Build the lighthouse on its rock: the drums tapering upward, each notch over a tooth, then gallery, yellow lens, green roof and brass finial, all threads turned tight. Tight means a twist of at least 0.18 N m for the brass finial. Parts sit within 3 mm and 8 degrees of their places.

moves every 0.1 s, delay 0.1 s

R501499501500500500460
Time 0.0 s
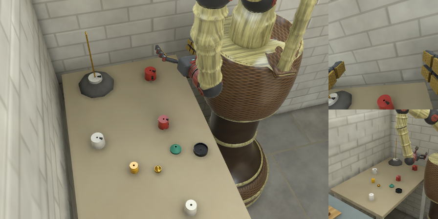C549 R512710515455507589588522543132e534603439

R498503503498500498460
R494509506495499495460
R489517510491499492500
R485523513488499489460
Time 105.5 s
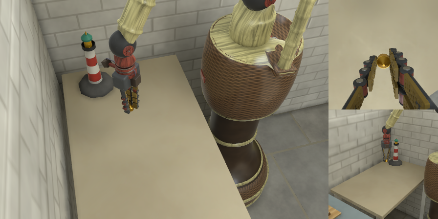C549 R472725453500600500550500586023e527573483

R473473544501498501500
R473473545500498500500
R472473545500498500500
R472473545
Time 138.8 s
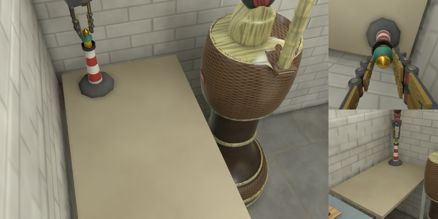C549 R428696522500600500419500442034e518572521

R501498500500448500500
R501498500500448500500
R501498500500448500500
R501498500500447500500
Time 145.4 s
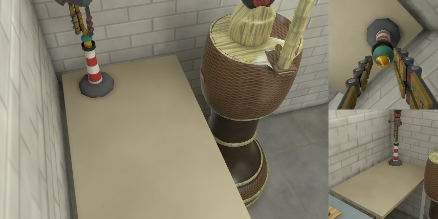C549 R428696522500600500413500550040e519572521

R505470500
R509464500498500501500
R515467500496500503520
R526478500493500504500
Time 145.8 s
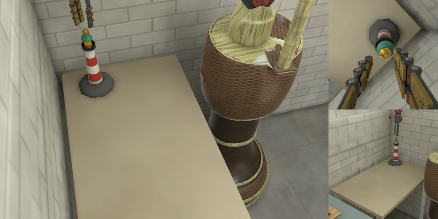C549 R430684522498600498413500550040e524568521

R537489499490500505500
R545495499488500506500
R547501500488500506500
R543505500489500506500
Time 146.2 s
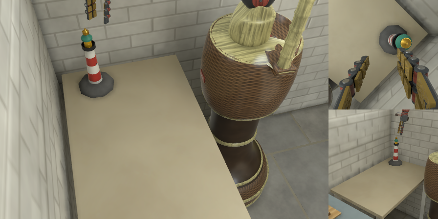C549 R447680521490598483413500550058e541559524

R534507499491500505500
R524506499493500503500
R514503500495500501500
R506501500
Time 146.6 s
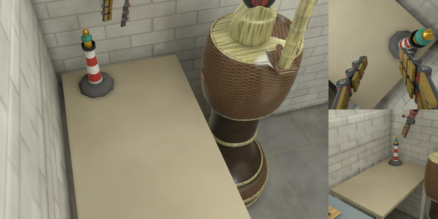C549 R460683521483594471413499550060e553555526

R503499500
hold
hold
hold
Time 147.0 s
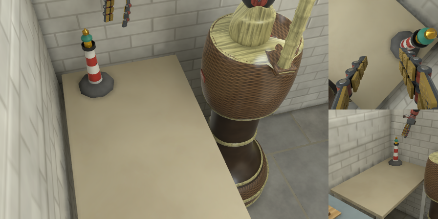C549 R460683520483594470413500550060e554555526

hold
hold
hold
hold
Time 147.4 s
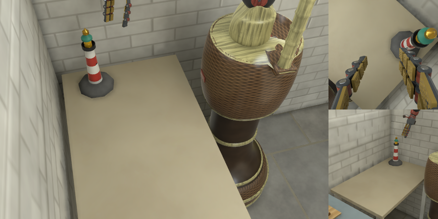C549 R461683521483594470413500550060e554555526

hold
hold
hold
hold
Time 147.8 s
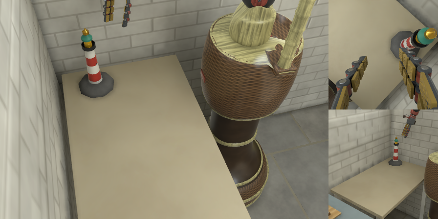C549 R461683520483594470413500550060e554555526

done
